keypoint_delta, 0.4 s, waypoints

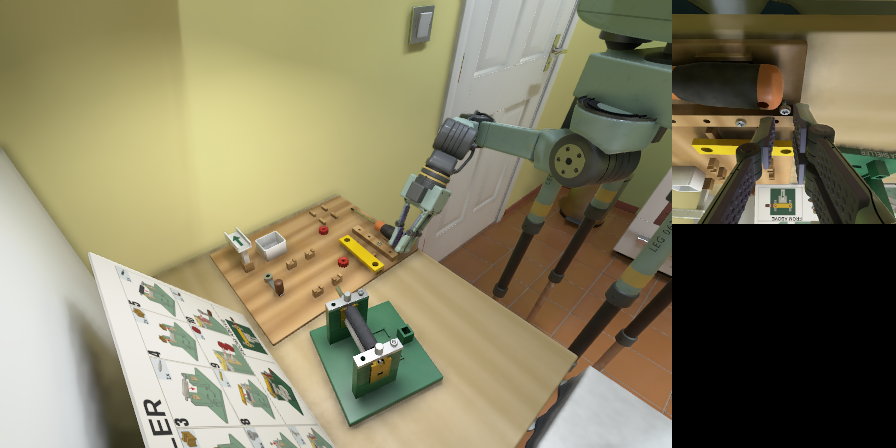R 139 484 544, -42 85 -33, 63 0 -78, 16. Base. Camera 532, -1 62 78, 100 1 0

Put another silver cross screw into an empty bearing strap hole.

R501512501499498498499498498 B500500500
